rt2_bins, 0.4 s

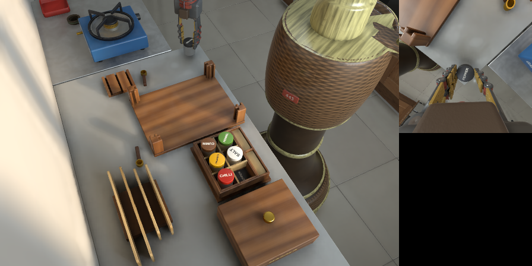R 208 -468 77, 0 0 -100, 39 -92 0, 46. Base. Camera 935 281 917, -42 -40 -82, -69 72 0

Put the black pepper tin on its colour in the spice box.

0 146 162 183 128 128 128 182 128 128 128
